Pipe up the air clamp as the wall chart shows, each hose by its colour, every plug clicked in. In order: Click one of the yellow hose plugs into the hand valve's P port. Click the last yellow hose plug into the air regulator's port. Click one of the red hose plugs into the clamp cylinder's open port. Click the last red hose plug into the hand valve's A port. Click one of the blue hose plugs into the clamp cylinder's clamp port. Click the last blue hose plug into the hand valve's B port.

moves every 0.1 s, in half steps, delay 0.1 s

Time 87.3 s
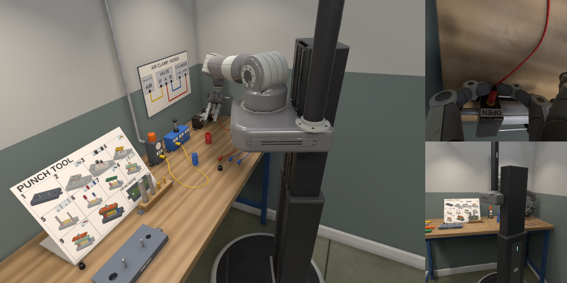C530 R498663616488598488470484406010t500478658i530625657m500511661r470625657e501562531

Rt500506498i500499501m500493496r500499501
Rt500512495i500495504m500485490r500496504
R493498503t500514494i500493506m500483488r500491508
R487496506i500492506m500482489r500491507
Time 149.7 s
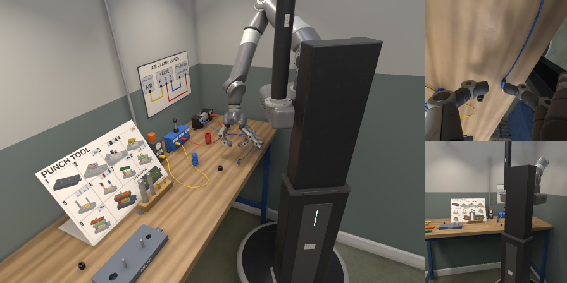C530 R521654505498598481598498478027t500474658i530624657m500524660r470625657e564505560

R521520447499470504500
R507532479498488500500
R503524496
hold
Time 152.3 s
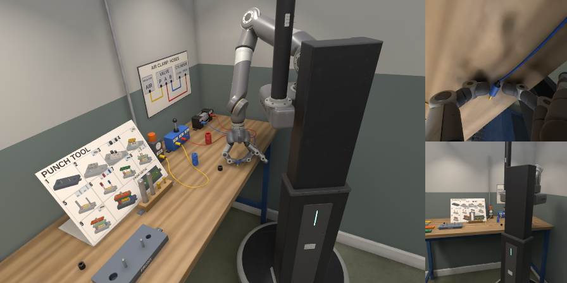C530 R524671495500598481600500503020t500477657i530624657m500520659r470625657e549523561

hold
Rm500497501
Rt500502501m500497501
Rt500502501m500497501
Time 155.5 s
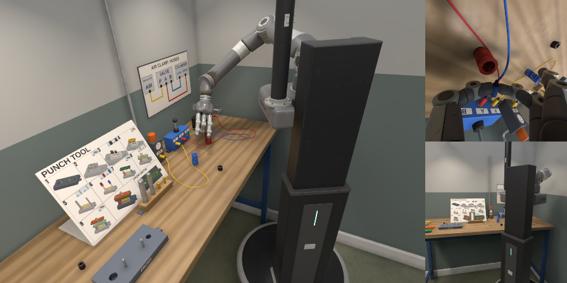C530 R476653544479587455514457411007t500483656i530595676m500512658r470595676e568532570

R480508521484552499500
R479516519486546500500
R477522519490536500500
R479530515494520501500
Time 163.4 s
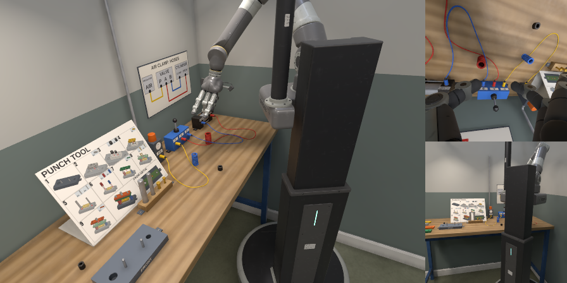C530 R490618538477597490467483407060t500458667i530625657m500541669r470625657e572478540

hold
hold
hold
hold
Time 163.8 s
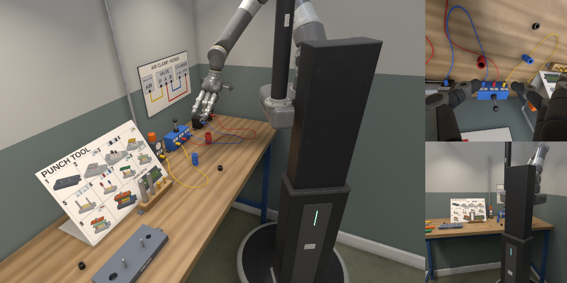C530 R490618538477597490467482407060t500458667i530625657m500541669r470625657e572478540

hold
hold
hold
hold
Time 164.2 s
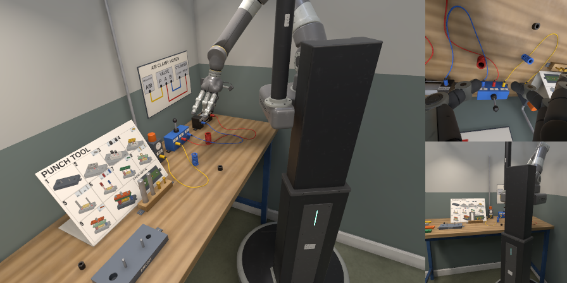C530 R490618538477597490467482407060t500458667i530625657m500541669r470625657e572478540

hold
hold
hold
hold
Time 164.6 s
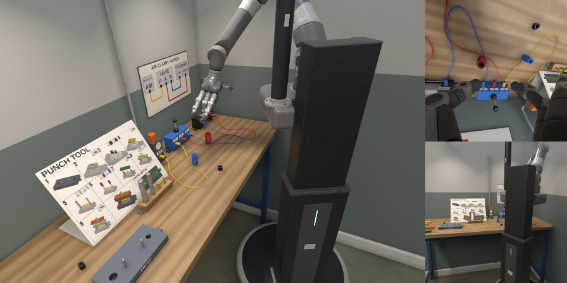C530 R490618538477597490467482407060t500458667i530625657m500541669r470625657e572478540

done
